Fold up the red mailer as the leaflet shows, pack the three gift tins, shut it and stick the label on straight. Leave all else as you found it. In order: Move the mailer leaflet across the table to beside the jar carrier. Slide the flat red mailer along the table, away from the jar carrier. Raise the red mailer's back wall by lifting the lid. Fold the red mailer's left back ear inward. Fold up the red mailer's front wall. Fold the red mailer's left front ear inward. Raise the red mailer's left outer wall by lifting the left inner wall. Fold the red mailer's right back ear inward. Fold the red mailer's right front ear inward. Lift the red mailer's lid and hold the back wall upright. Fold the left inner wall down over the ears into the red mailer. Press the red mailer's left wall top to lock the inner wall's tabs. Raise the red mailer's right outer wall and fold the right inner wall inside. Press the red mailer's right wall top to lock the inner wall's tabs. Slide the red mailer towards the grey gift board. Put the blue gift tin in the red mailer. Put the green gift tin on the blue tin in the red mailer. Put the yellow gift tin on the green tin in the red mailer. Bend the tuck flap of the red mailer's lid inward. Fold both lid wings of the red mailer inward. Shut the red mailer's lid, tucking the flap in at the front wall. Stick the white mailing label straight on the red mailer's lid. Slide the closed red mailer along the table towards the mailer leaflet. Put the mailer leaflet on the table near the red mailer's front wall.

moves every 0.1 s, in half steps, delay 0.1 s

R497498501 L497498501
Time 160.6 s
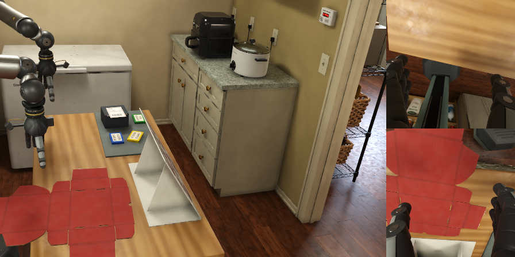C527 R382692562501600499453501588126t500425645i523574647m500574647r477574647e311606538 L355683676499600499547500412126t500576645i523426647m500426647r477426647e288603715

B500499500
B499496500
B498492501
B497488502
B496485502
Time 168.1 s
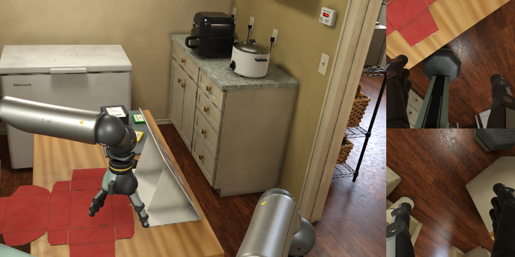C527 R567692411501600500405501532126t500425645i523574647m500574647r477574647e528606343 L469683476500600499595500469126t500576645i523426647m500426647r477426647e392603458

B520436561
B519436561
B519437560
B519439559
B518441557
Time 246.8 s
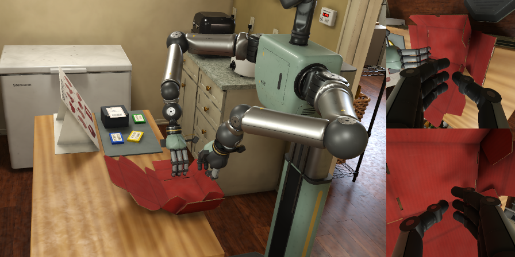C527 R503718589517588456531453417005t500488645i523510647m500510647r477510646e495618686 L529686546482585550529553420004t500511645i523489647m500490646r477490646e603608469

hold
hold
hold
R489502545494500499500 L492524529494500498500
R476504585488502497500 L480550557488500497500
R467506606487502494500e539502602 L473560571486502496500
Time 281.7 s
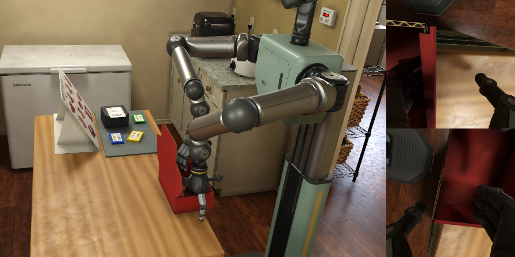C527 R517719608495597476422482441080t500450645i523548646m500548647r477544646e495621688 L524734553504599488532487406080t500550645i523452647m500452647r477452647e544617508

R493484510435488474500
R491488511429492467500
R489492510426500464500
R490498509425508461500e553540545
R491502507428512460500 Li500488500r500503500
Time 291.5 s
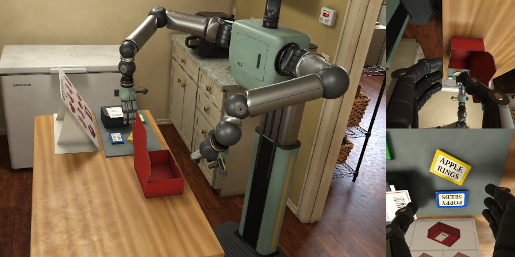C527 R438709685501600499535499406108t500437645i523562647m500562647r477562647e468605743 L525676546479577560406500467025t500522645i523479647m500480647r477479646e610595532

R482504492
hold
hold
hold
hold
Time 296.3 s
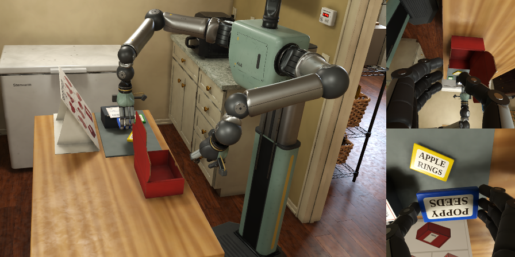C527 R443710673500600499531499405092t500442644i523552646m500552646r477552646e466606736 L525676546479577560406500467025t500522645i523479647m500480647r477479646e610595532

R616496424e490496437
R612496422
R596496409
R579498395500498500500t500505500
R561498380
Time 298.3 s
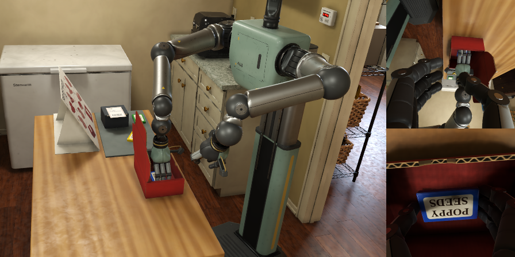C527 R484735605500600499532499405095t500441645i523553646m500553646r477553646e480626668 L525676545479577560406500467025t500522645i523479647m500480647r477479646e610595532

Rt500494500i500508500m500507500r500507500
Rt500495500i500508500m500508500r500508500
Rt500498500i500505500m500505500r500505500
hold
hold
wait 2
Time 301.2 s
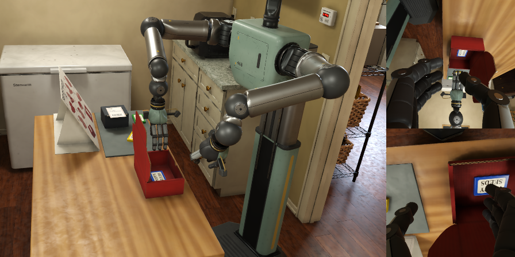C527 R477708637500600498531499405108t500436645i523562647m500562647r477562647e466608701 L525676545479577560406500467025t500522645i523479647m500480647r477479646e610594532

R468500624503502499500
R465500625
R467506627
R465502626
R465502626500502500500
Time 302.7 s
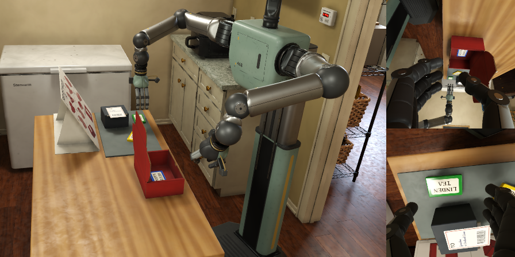C527 R450711737501600499529499404108t500436645i523562647m500562647r477562647e497613785 L525676546479577560406500467025t500522645i523479647m500480647r477479646e610595532

hold
hold
hold
R504498502
R504498502
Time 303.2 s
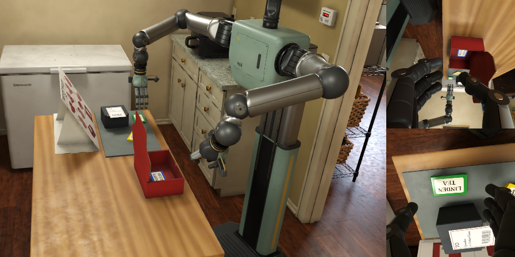C527 R449711738500600499529499404108t500436645i523562647m500562647r477562647e498613786 L525676545479577560406500467025t500522645i523479647m500480647r477479646e610595532

R504498500
hold
hold
hold
R502538501
R503576503
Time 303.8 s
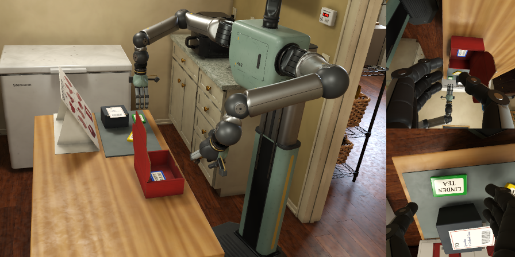C527 R449711738500600499529499404108t500436645i523562647m500562647r477562647e498613786 L525676546479577560406500467025t500522645i523479647m500480647r477479646e610595532

R503592503
R502588501497500501500
R503564499
R504538500
R504516500
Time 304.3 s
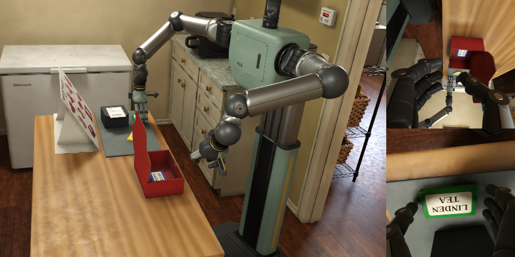C527 R449733738501600499529499404108t500436645i523562647m500562647r477562647e492616780 L525676546479577560406500467025t500522645i523479647m500480647r477479646e610595532

hold
R502498501
Rt500503500i500498500m500498500r500498500
Rt500506500i500495500m500495500r500495500
hold
Ri500495500m500495500r500495500
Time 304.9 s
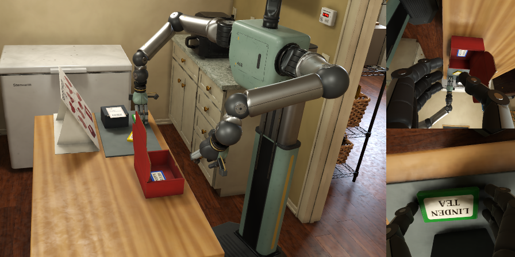C527 R450734738500600499529499404104t500438645i523560647m500560647r477560647e491616780 L525676546479577560406500467025t500522645i523479647m500480647r477479646e610595532

Ri500495500m500495500r500495500
Rt500503500i500495500m500495500r500495500
hold
Rt500504500
Rt500504501i500497500m500497500r500497500
Rt500515502i500491501m500491501r500491501
Rt500525500i500486500m500486500r500486500
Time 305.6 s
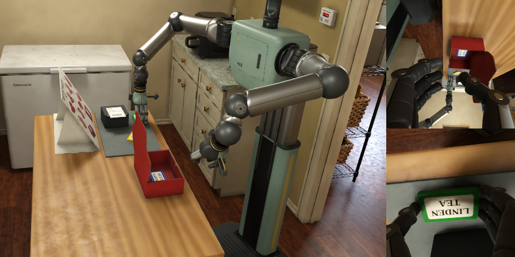C527 R450734738500600499529499404093t500443644i523553646m500553646r477553646e491616780 L525676546479577560406500467025t500522645i523479647m500480647r477479646e610595532

Rt500522500i500488500m500488500r500488500
Rt500520500
Rt500516500i500491500m500491500r500491500
Rt500511500i500494500m500494500r500494500
Rt500508500i500495500m500495500r500495500
R502498501t500506500i500496500m500496500r500496500
R502490501t500505501i500497500m500497500r500497500
R502474501t500504501i500498500m500498500r500498500
R502442501t500504501
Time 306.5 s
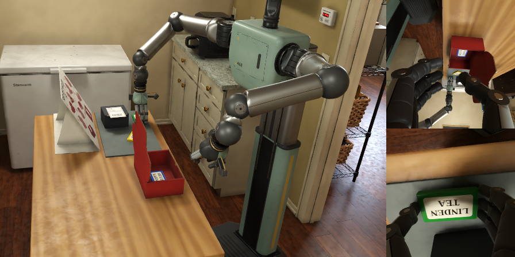C527 R450734738500600499529499404091t500442644i523551646m500551646r477551646e491616780 L525676546479577560406500467025t500522645i523479647m500480647r477479646e610595532

R502414501t500504500i500499500
R502402501t500503500m500499500r500499500
R502408501
R502444501
hold
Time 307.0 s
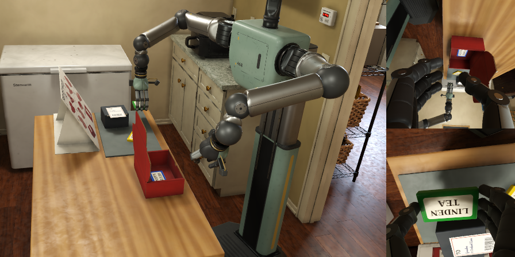C527 R450713738500600498529498404092t500442644i523552646m500552646r477552646e498614786 L525676546479577560406500467025t500522645i523479647m500480647r477479646e610595532

R501498498
hold
hold
hold
R516496448
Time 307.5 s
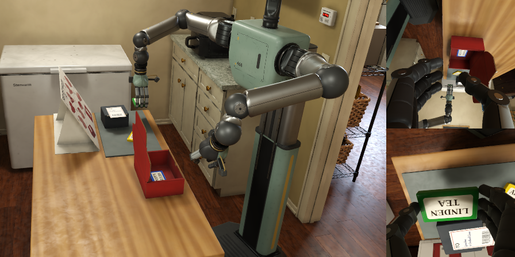C527 R450711738500600498529498404092t500442644i523552646m500552646r477552646e499613786 L525676546479577560406500467025t500522645i523479647m500480647r477479646e610595532

R532496396
R537494374502498501500
R536496376
R538496377e429492421
R540496378e434490410
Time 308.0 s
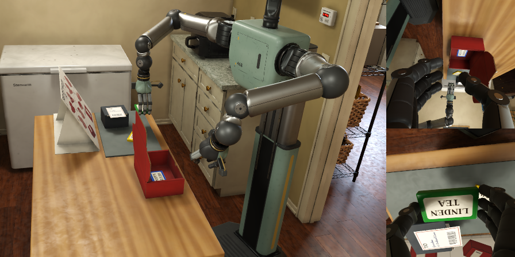C527 R456710714500600499530500404092t500442644i523552646m500552646r477552646e486612775 L525676545479577560406500467025t500522645i523479647m500480647r477479646e609595532

R537494379e435492400
R539494380501498498500e439496389
R537494379e446500383
R536496378e459502384
R537496379e468500379 Le494502499
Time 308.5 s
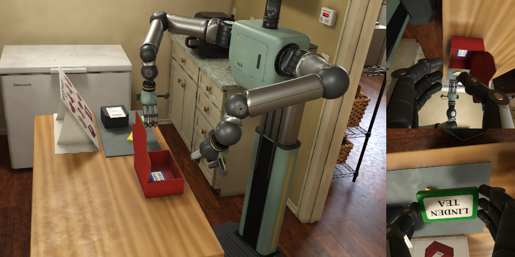C527 R465709680500600500530500405092t500442644i523552646m500552646r477552646e469611747 L525676546479577560406500467025t500522645i523479647m500480647r477479646e610595532

R538496381498498499500e476484374
R537494379e487480370
R536500383e499500371
R535498380e507506372 Le493502501
R535498380e517504376
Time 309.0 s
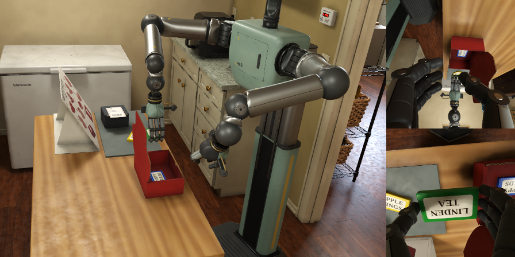C527 R475709646500600500531499405092t500442644i523552646m500552646r477552646e464609712 L525676545479577560406500467025t500522645i523479647m500480647r477479646e610596532

R537498381e529484373
R537506385500498500500e540490373
R529520388
R525546402
R510580441
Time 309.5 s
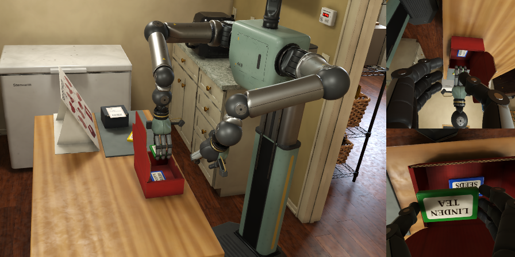C527 R484711613501600500532500405092t500442644i523552646m500552646r477552646e473609679 L525676545479577560406500467025t500522645i523479647m500480647r477479646e610595532

R496604479
R493582501
R495544507t500502500i500499500m500499500r500499500
R500516504t500501500
R502504505t500499500i500501500m500501500r500501500
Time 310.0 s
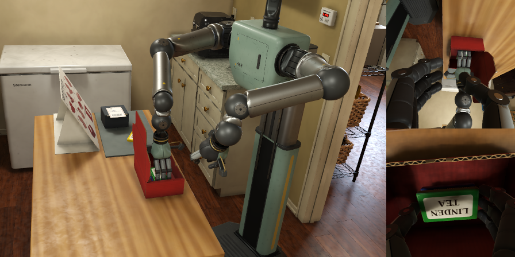C527 R484731604501600500532500405092t500442644i523552646m500552646r477552646e480622668 L525676545479577560406500467025t500522645i523479647m500480647r477479646e610595532

hold
Rt500499500i500502500m500502500r500502500
Rt500499500
Rt500497500i500504500m500504500r500504500
Rt500495500i500507500m500507500r500507500
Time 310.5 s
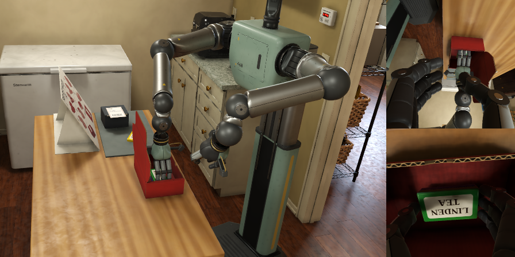C527 R484732605500600500532500405095t500440644i523553646m500553646r477553646e479623669 L525676545479577561406500467025t500522645i523479647m500480647r477479646e610595532

R501498503i500508500m500508500r500508500
Rt500498500
hold
Ri500501500m500501500r500501500
hold
Rt500500501
hold
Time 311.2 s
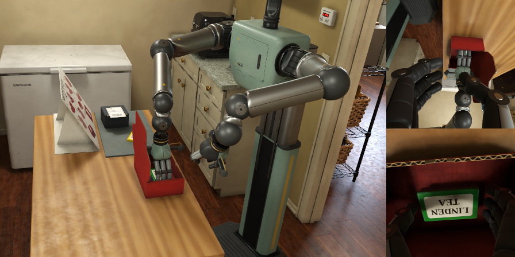C527 R484732605500600500532500405107t500436644i523562647m500562647r477562647e479623669 L525676545479577560406500467025t500522645i523479647m500480647r477479646e610595532

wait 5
R498498504
hold
hold
R500498504
hold
R501496503
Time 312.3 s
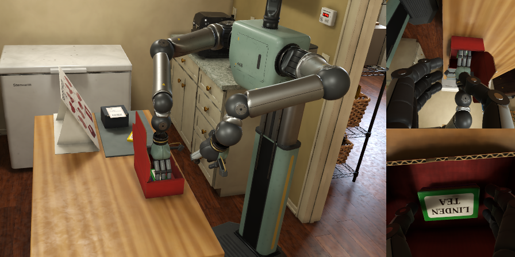C527 R484732605500600500532500405107t500436645i523562647m500562647r477562647e479623669 L525676545479577560406500467025t500522645i523479647m500480647r477479646e610595532

R501478503
R503452503
R506418507
R506396516
R496410550500504500500
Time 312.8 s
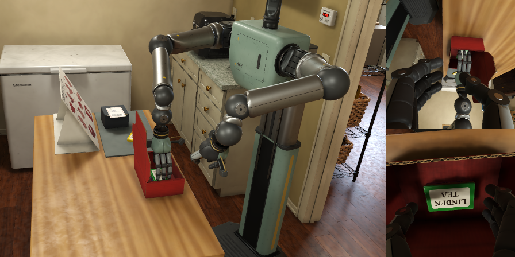C527 R484722605500600500532499405107t500436645i523562647m500562647r477562647e477617671 L525676545479577561406500467025t500522645i523479647m500480647r477479646e610595532

R482436586500508500500e462450577
R471470607500512500500e464458587
R464492617501514498500e465474600
R463504619501514498500e472488604
R464504617500512500500
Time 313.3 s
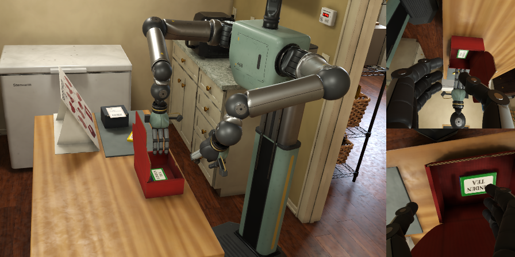C527 R479708627500600499524499403107t500436645i523562647m500562647r477562647e468605693 L525676545479577561406500467025t500522645i523479647m500480647r477479646e610595532

R464502617500514500500
R461500614500516500500
R455504613502518501500
R447504612502520501500
R442504608501524498500
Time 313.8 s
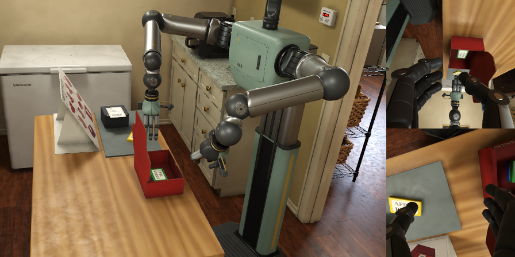C527 R468709658500600499510499401107t500436645i523562647m500562647r477562647e465605724 L525676545479577560406500467025t500522645i523479647m500480647r477479646e610596532

R441504605501526498500
R441504605502524501500
R446504599502522501500e524502569
R468502563500514500500
R490500522
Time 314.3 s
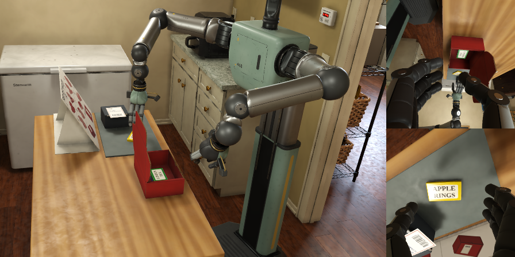C527 R453710687500600499488499401107t500436645i523562647m500562647r477562647e471607750 L525676546479577560406500467025t500522645i523479647m500480647r477479646e610595532

hold
hold
hold
hold
R504498502
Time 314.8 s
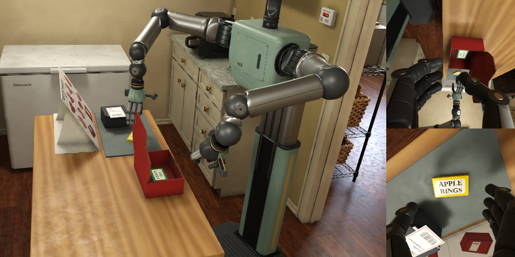C527 R451710689500600499486499401107t500436645i523562647m500562647r477562647e472607753 L525676545479577561406500467025t500522645i523479647m500480647r477479646e610595532

R504498500
R503498499
hold
hold
hold
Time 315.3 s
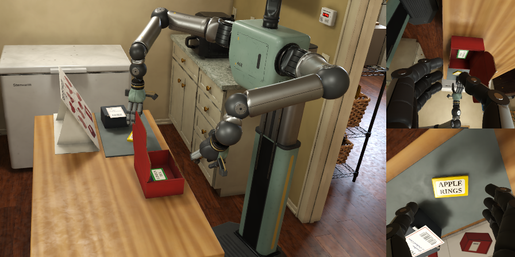C527 R452710689500600499486499401107t500436645i523562647m500562647r477562647e472607752 L525676545479577560406500467025t500522645i523479647m500480647r477479646e610595532

R499538502499502502500
R497576501
R499592502
R500588500
R502566501e492526477
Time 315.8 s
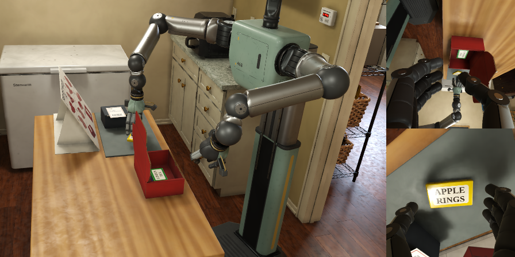C527 R451726689500600499485499401107t500436645i523562647m500562647r477562647e470613749 L525676546479577560406500467025t500522645i523479647m500480647r477479646e610595532

R504540502
R504516502
hold
hold
Rt500502500i500498500m500498500r500498500
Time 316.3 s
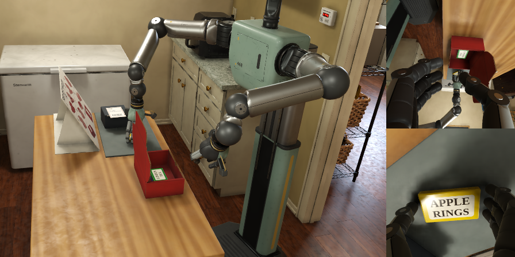C527 R451734689499600499485499401107t500436645i523562647m500562647r477562647e469617746 L525676546479577560406500467025t500522645i523479647m500480647r477479646e610595532

Rt500505500i500495500m500495500r500495500
Ri500495500m500495500r500495500
Ri500495500m500495500r500495500
Rt500502500i500495500m500495500r500495500
Rt500502500i500495500m500495500r500495500
Rt500503500
Rt500504500
Rt500504500i500497500m500497500r500497500
Rt500515501i500491501m500491501r500491501
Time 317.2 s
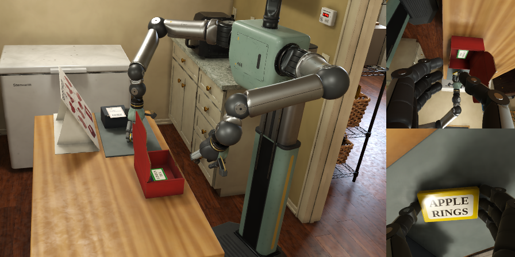C527 R451734689499600499485499401092t500443645i523552646m500552646r477553646e469617746 L525676546479577560406500467025t500522645i523479647m500480647r477479646e610595532

Rt500525499i500486500m500486500r500486500
Rt500522500i500488500m500488500r500488500
Rt500520500
Rt500515500i500491500m500491500r500491500
Rt500511500i500494500m500494500r500494500
Rt500508500i500495500m500495500r500495500
Rt500506500i500497500m500496500r500496500
R501490503t500505501m500497500r500497500
R501474503t500505501i500498500m500498500r500498500
R502444501t500504501
R502416501
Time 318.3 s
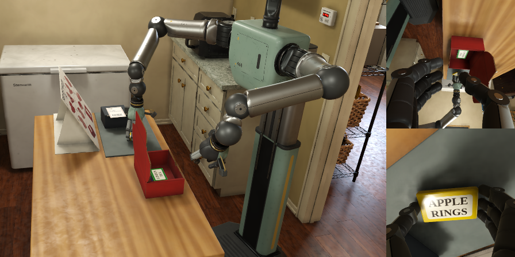C527 R451732689499600499485499401091t500442645i523551646m500551646r477551646e469616747 L525676546479577560406500467025t500522645i523479647m500480647r477479646e610595532

R501404503t500503500i500499500m500498500r500498500
R501406503m500499500e507456514
R502442501r500499500e502472501
hold
hold
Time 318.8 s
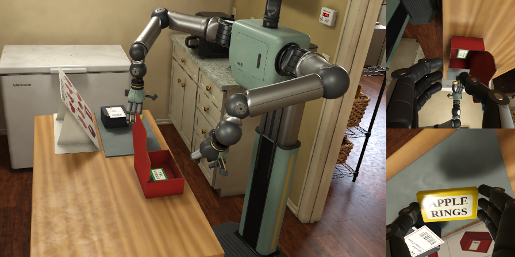C527 R451710689499600499485498401092t500441644i523551646m500551646r477551646e472607753 L525676546479577560406500467025t500522645i523479647m500480647r477479646e610595532

R500500500500498500500
hold
hold
R531494453500490500500
R560492402500478500500
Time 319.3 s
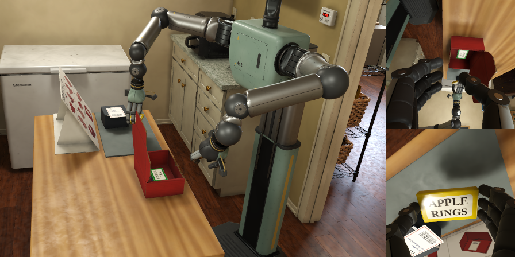C527 R451711689500600499486499401092t500441644i523551646m500551646r477551646e472607752 L525676546479577560406500467025t500522645i523479647m500480647r477479646e610595532

R572492379500472500500e466494392
R573494381500472500500e472490388
R569494382500474500500
R563494379498476499500
R555498378498480499500
